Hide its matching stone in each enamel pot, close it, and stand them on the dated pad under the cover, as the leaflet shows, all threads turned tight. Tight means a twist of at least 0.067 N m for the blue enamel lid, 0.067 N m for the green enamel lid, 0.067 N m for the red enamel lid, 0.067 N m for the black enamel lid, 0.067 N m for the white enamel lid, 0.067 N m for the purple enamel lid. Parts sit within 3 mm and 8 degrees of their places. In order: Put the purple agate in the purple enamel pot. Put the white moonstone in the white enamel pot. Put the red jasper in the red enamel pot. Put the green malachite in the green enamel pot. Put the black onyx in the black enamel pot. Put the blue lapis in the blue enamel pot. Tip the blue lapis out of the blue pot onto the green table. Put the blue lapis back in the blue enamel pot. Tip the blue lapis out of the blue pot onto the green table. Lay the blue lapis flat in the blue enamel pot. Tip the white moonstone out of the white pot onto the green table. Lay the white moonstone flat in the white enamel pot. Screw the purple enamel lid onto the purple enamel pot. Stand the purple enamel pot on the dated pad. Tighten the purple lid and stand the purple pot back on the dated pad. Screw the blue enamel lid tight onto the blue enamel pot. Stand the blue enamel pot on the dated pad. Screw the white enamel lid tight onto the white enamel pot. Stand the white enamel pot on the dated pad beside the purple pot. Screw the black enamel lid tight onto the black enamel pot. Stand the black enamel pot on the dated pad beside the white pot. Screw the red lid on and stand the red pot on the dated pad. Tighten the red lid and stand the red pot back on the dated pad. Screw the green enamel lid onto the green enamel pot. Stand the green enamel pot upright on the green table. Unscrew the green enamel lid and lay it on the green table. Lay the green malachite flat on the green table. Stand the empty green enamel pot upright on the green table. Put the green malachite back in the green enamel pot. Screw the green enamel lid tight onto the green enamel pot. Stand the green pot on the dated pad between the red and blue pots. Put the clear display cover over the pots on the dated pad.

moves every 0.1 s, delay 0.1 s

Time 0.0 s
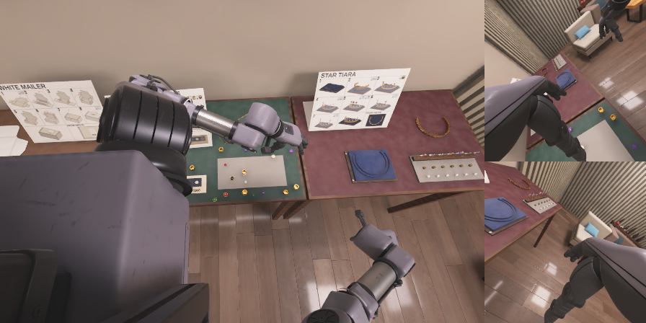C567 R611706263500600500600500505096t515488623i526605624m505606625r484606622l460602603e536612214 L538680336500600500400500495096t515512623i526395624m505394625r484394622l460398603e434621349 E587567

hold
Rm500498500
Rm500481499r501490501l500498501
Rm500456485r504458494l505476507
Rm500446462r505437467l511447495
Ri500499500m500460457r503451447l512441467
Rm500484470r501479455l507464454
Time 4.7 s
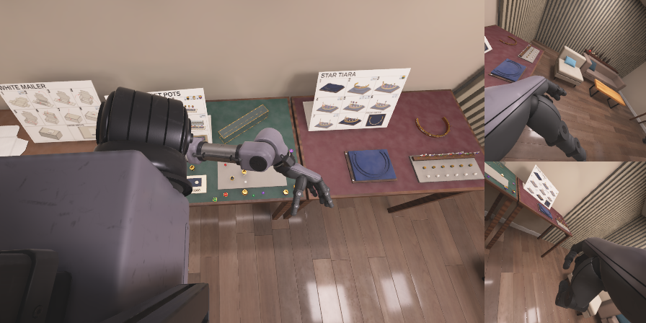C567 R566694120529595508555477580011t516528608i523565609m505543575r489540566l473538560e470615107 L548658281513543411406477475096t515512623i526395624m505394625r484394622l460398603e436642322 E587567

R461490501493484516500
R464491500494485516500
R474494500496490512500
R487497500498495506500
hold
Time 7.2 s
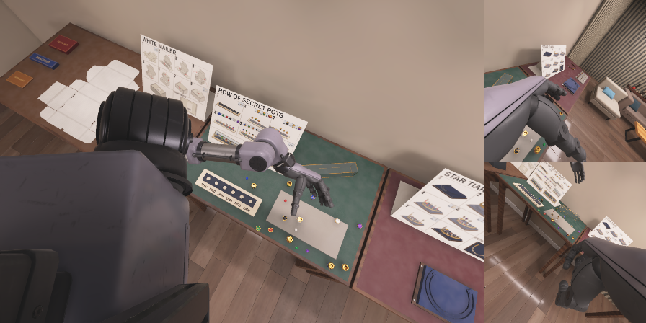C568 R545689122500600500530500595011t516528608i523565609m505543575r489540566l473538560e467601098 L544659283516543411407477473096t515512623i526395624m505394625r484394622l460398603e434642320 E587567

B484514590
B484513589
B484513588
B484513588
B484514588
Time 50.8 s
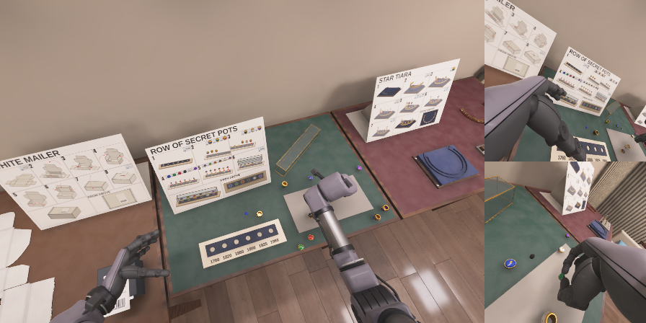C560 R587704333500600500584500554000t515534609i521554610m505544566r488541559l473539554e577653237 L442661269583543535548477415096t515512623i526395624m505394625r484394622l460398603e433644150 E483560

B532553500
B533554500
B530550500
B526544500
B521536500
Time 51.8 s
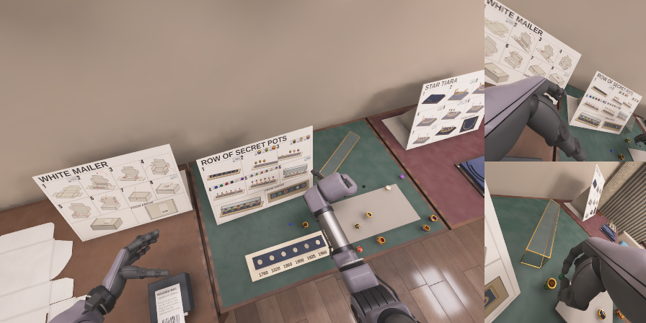C560 R590705334500600500585500553000t515534609i521554610m505544566r488541559l473539554e577653239 L444661271583543534547477415096t515512623i526395624m505394625r484394622l460398603e432644152 E483560

hold
hold
hold
R499505500
R498511499
R497514499
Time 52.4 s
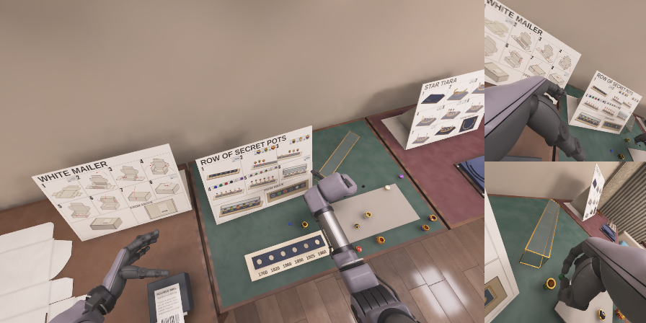C560 R590702336500600500585500553000t515534609i521554610m505544566r488541559l473539554e577650240 L444659272583543534547477415096t515512623i526395624m505394625r484394622l460398603e432642154 E483560

R497513499
R498508500
R500503500
hold
hold
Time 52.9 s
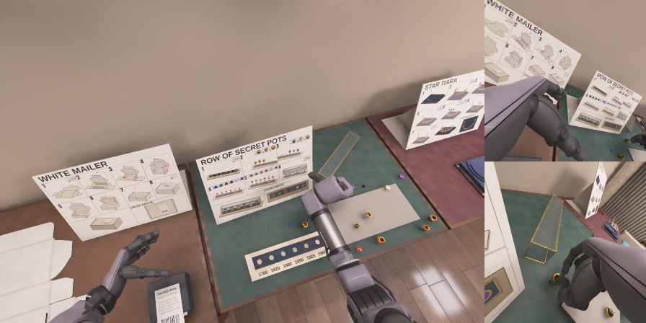C560 R588710334500600500585500553000t515534609i521554610m505544566r488541559l473539554e575653239 L444661271583543535547477415096t515512623i526395624m505394625r484394622l460398603e432644152 E483560

hold
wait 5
R500503501
R500506501
R500507501
R500506500
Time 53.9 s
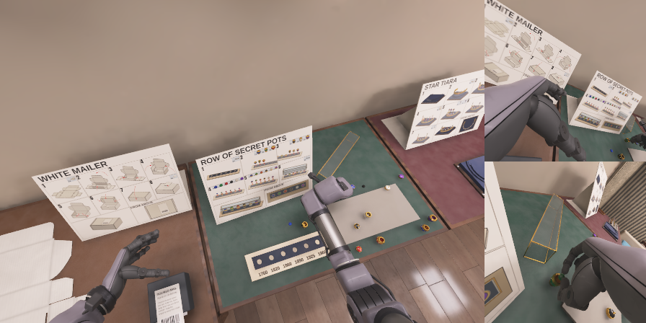C560 R589709335500600500585500553000t515534609i521554610m505544566r488541559l473539554e575651241 L444659272583543534547477415096t515512623i526395624m505394625r484394622l460398603e432642154 E483560

R500505500
R500504500
R500503500
R500502500
hold
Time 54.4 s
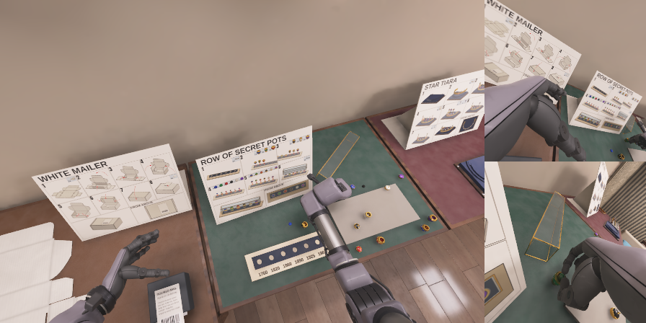C560 R589714334500600500585500553000t515534609i521554610m505544566r488541559l473539554e574653240 L444661271583543535547477415096t515512623i526395624m505394625r484394622l460398603e432644152 E483560

hold
Rt501503499
Rt501501500i500499500
Rt500499500i500501500
hold
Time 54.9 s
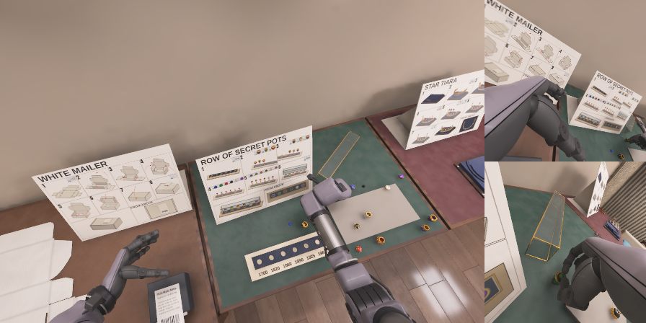C560 R589714334500600500585500553001t515534609i522554610m505544566r488541559l473539554e574653240 L444661271583543535547477415096t515512623i526395624m505394625r484394622l460398603e432644152 E483560

Rt500498500i500502500
hold
Rt500496500i500503500
Rt500494500i501508500m500500502r500499502l500500502
Rt500494501i501509500m500499505r500499504l500499503
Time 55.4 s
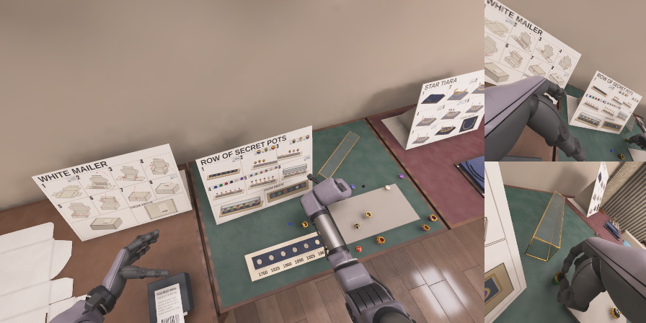C560 R589714334500600500585500553005t515531608i522558610m505544566r488541559l473539554e574653240 L444661271583543535547477415096t515512623i526395624m505394625r484394622l460398603e432644152 E483560

Rt500496500m500500505r500499505l500499504
Rt500499500i500502500m500500505r500500504l500499503
Rt500501500m500500503l500500502
Rt500502500
Rm500500501r500500501l500500501
R500499500
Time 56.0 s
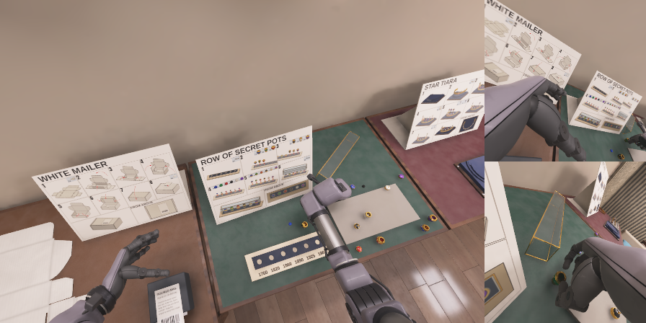C560 R589714334500600500585500553012t515527609i523565610m505544574r489540565l473538559e574653240 L444661271583543535547477415096t515512623i526395624m505394625r484394622l460398603e432644152 E483560

R502492501
R507484502
R521479505
R536478509
R546479511
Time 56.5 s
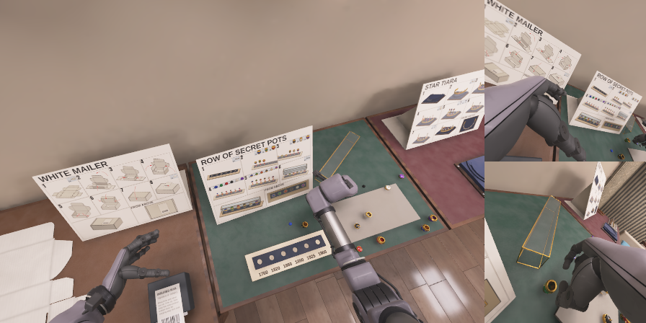C560 R594708336500600500585500553011t515528609i523565610m505544574r489540566l473538560e578653240 L444661271583543534547477415096t515512623i526395624m505394625r484394622l460398603e432644152 E483560

R548482512
R540492510
R529500507
R514503504
R505502501
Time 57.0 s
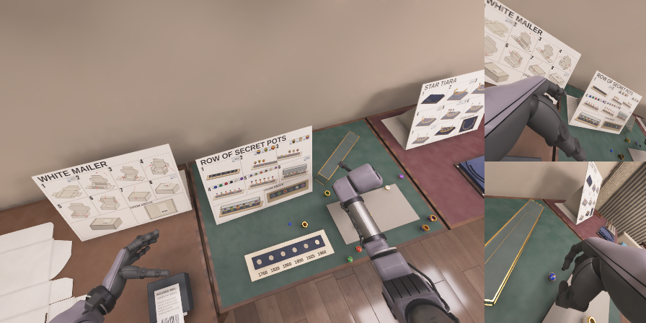C560 R614703340499600500585500553011t515528609i523565610m505544574r489540566l473538560e594647245 L444661271583543535547477415096t515512623i526395624m505394625r484394622l460398603e432644152 E483560

hold
hold
hold
R508506502
R518513504
R530520506
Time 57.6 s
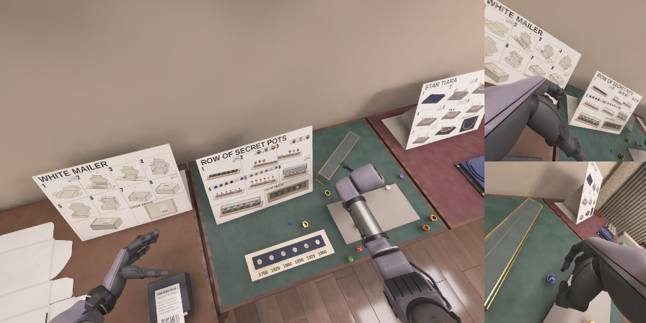C560 R616705341500600500585500553011t515528609i523565610m505544574r489540566l473538560e594646245 L444661271583543535547477415096t515512623i526395624m505394625r484394622l460398603e432644152 E483560

R534523508
R531522507
R524518505
R513510502
hold
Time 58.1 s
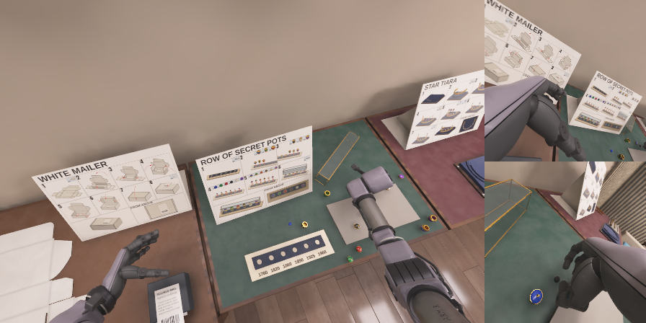C560 R631715344499600500585501553011t515528609i523565610m505544574r489540566l473538560e596643253 L444661271583543535547477415096t515512623i526395624m505394625r484394622l460398603e432644152 E483560

hold
hold
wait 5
R499505501
R499509501
R499511501
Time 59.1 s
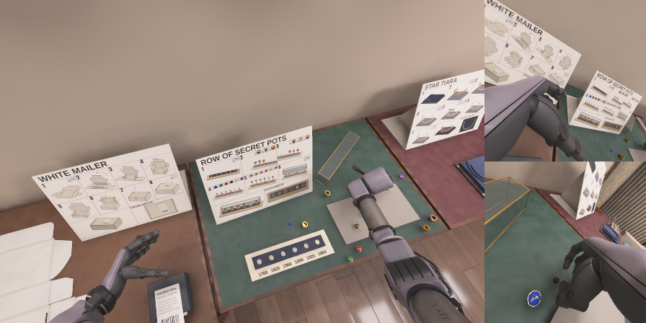C560 R632713345500600500585500553011t515528609i523565610m505544574r489540566l473538560e596640255 L444659272583543534547477415096t515512623i526395624m505394625r484394622l460398603e432642154 E483560

R499511500
R500509500
R500507501
R500505501
R500505500
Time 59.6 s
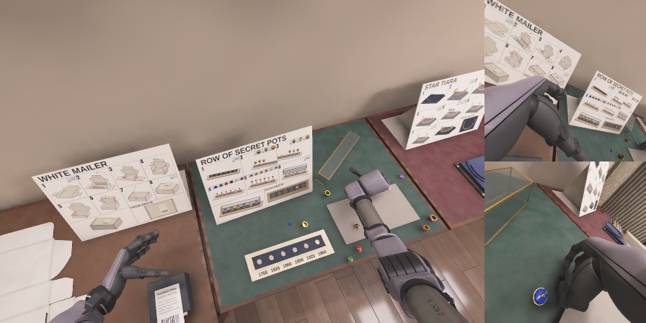C560 R632718346500600500585500553011t515528609i523565610m505544574r489540566l473538560e592640258 L444659272583543534547477415096t515512623i526395624m505394625r484394622l460398603e432642154 E483560

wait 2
Ri500501500
hold
Ri500499500
R499500499t500504500i499496500
R499498499
R500498499t500504500i499496500
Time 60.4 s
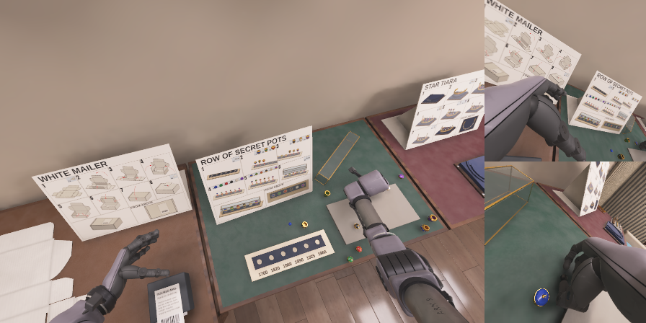C560 R631721345500600500585500553010t515529608i522563609m505544574r489540566l473538560e592643257 L444661271583543535547477415096t515512623i526395624m505394625r484394622l460398603e432644152 E483560

Rt500503500i499496500
R500499500i499496500
Rt500503500i499495500
R500500500t500503500i499495500
Rt500504500i499495500
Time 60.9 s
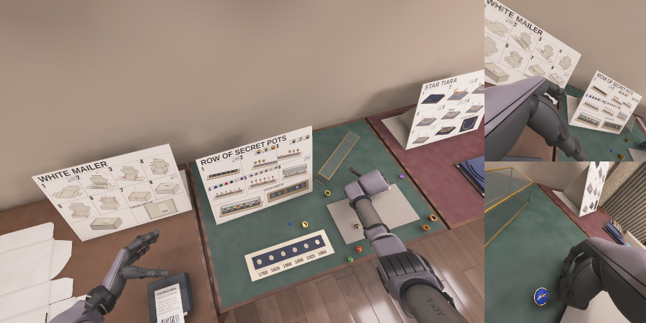C560 R631720345500600500585500553001t515534608i522556609m505544574r489540566l473538560e592643257 L444661271583543535547477415096t515512623i526395624m505394625r484394622l460398603e432644152 E483560

Rt501501499i500499499
Rt501504497i500497497m500500498r500500498l500500498
Rm500500497r500500497
Rt501505498i500495498m500500497r500500497l500500497
Rt501506498m500500497r500500497
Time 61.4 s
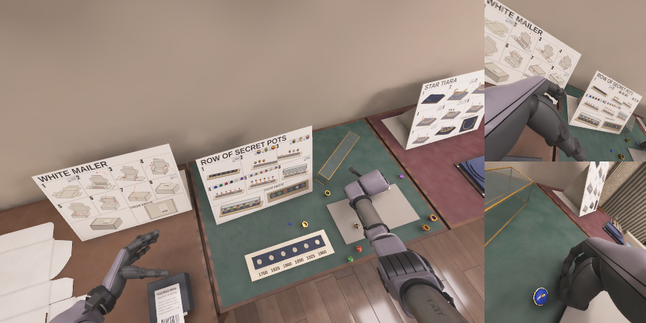C560 R631720345500600500585500553000t515534608i522555609m505544572r489540564l473538558e592643257 L444661271583543535547477415096t515512623i526395624m505394625r484394622l460398603e432644152 E483560

Ri500494497m500500497r500500497l500500498
Rt501507497m500500497r500500497l500500498
R500499500
R500494500t501508497i499493496m500500497r500501497l500501498
R499488499
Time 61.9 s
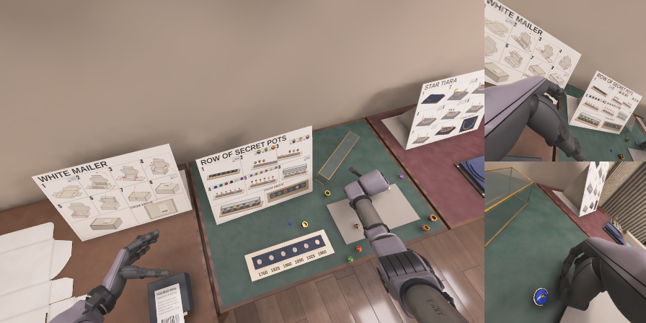C560 R631720345500600500585500553000t515534608i522555609m505544568r489540560l473538555e592643257 L444661271583543535547477415096t515512623i526395624m505394625r484394622l460398603e432644152 E483560

R491483495500496500500m500500497r500501498l500501498
R480482489500491500500
R467486480500483500500m500501498r500501499l500501498
R457491475500476500500
R450494471499469500500
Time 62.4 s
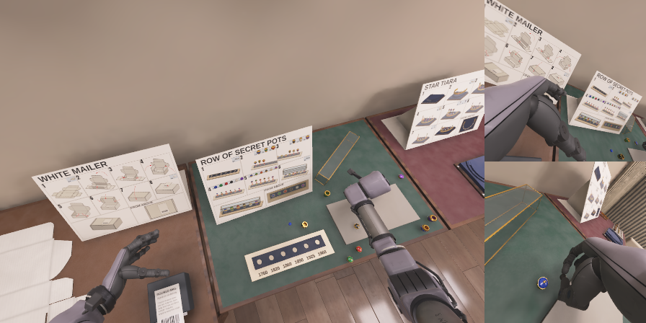C560 R621712339501600500575499567000t515534609i522555610m505545564r488542557l472539552e599646240 L444661271583543534547477415096t515512623i526395624m505394625r484394622l460398603e432644152 E483560

R448496471499466501500
R448496471500463501500
R450496471500462501500
R449496471500461501500
R449496472500461501500
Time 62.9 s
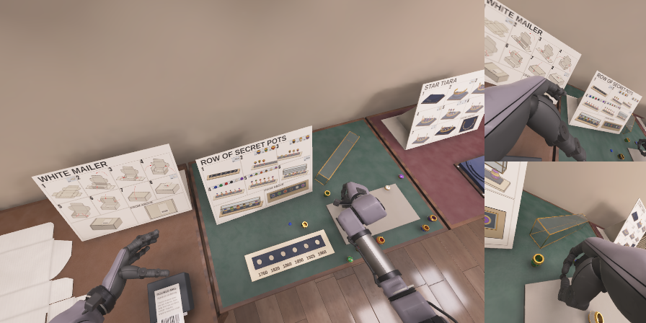C560 R598710326501600500528500596001t514534609i522555610m505545563r488542556l472540551e601647222 L444661271583543534547477415096t515512623i526395624m505394625r484394622l460398603e432644152 E483560

R449496472500463501500
R450497472500465501500
R450499472499468501500
R454502474499472501500
R463505480500480502500
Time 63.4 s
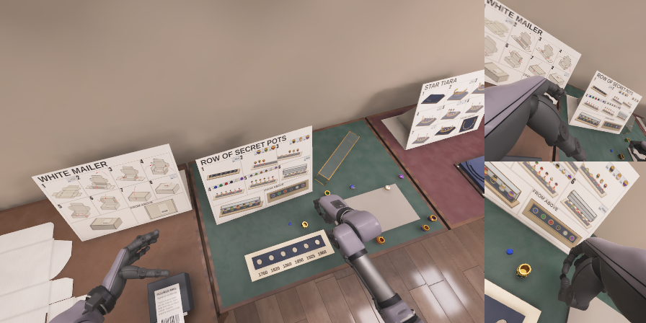C560 R573706312502600500466500594001t514534609i522555610m505545563r488542556l472540551e598645211 L444659272583543534547477415096t515512623i526395624m505394625r484394622l460398603e432642154 E483560

R473507485500486502500
R486505493499493501500
R495502498
hold
hold
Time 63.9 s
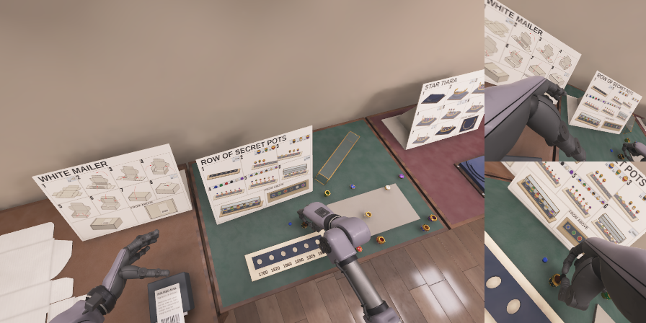C560 R561708306500600500447500585001t514534609i522555610m505545563r488542556l472540551e591647208 L444659272583543534547477415096t515512623i526395624m505394625r484394622l460398603e432642154 E483560

R500500500
hold
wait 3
R499503500
R498505499501500500500
R498506499
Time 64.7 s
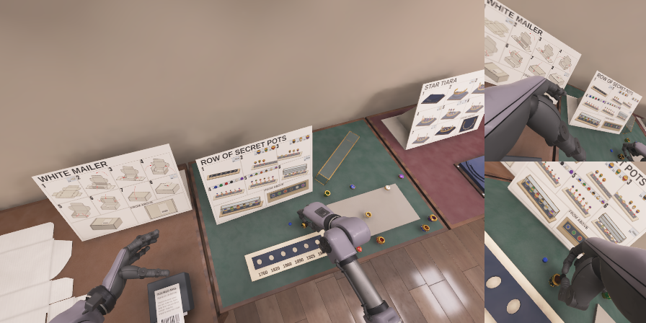C560 R560711305500600500447500585001t514534609i522555610m505545563r488542556l472540551e590650207 L444661271583543535547477415096t515512623i526395624m505394625r484394622l460398603e432644152 E483560

R499506499
R500505500
R500504500
R500503500
R499502500t503508496m500500499r500501499l500501500
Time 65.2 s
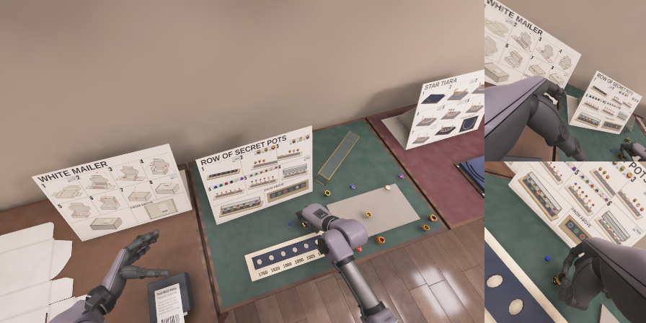C560 R560714304500600501447500585001t514534609i522555610m505545563r488542556l472540551e589650206 L444661271583543535547477415096t515512623i526395624m505394625r484394622l460398603e432644152 E483560

hold
hold
hold
Rt501506497i499495497
Rt500502499i500498499
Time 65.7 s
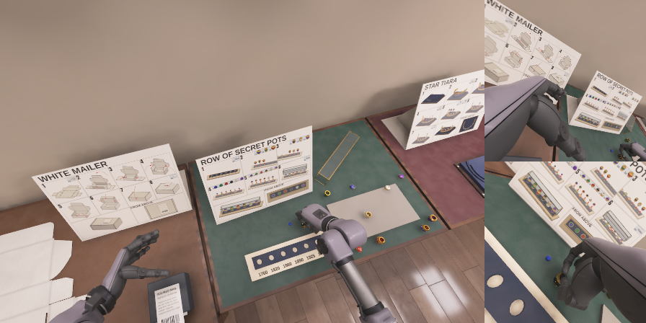C560 R560714304500600501447500585001t516534609i522555610m505545562r488543556l472540551e588650207 L444661271583543535547477415096t515512623i526395624m505394625r484394622l460398603e432644152 E483560

Rt500499500i500501500
hold
Rt500498500i500501500
Rt500496500i501505500m500499504r500498504l500499503
Rt500494500i501508500m500499506r500497506l500499504
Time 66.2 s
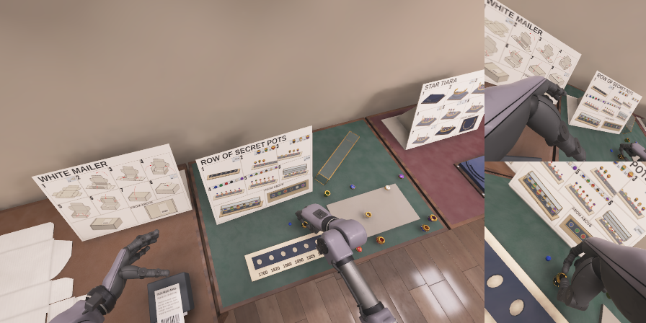C560 R560714304500600501447500585002t516533609i522556610m505545562r488543556l472540551e588650207 L444661271583543535547477415096t515512623i526395624m505394625r484394622l460398603e432644152 E483560

Rt500495500i501508500m500500506r500497507l500499504
Rt500498500m500500506r500499506l500499504
Rm500500505r500500504l500499504
Rm500499504l500499503
Rr500500501l500499502
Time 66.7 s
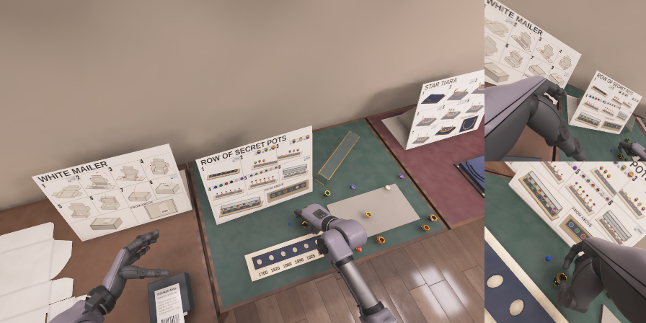C560 R560714304500600501447500585011t515528608i523565610m505544572r489540565l473539558e588650207 L444661271583543535547477415096t515512623i526395624m505394625r484394622l460398603e432644152 E483560

Rm500500501r500500501
R500495500
R500488502
R498482508
R495479516
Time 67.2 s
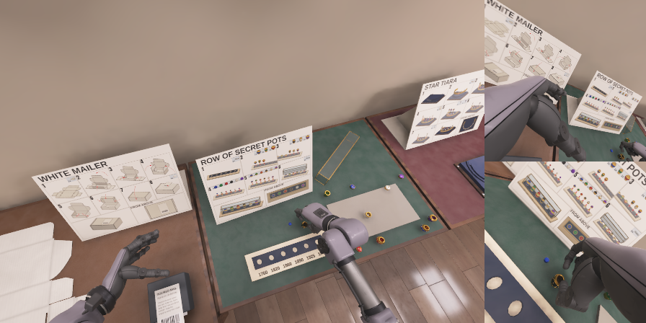C560 R560708306500600501447500585011t515528608i523565610m505543574r489540566l473538560e590648208 L444659272583543534547477415096t515512623i526395624m505394625r484394622l460398603e432642154 E483560

R492479524
R491482527
R492489524
R493496518
R496500509
